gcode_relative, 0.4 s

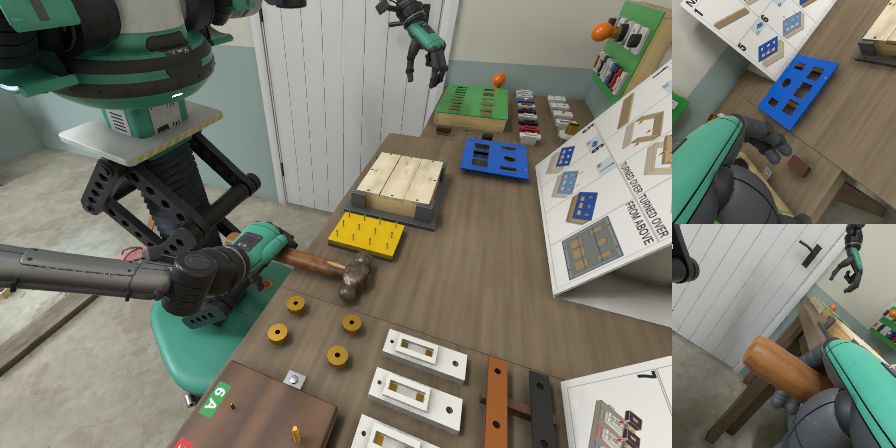R 358 -138 758, 1 46 -89, 2 89 46, 47, tips 15 -12 123, 21 49 118, 5 50 115, -12 50 113, -25 52 106. L 501 459 944, 0 0 -100, -92 40 0, 58, tips 15 -10 124, 24 -84 126, 7 -83 125, -10 -40 66, -21 -39 59. Base. Camera 645 -493 1185, -31 72 -62, 92 38 -2

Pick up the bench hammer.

T1 G91 G1 X0.0 Y0.0 Z0.0 A0.0 B0.0 C0.0 S31.0
T1 M100 (index) -2.5 -12.2 -10.6
T1 M100 (middle) -0.3 -12.5 -13.1
T1 M100 (ring) 1.0 -13.6 -12.3
T1 M100 (little) 5.2 -12.6 -8.5
T2 G91 G1 X0.0 Y0.0 Z0.0 A0.0 B0.0 C0.0 S58.6
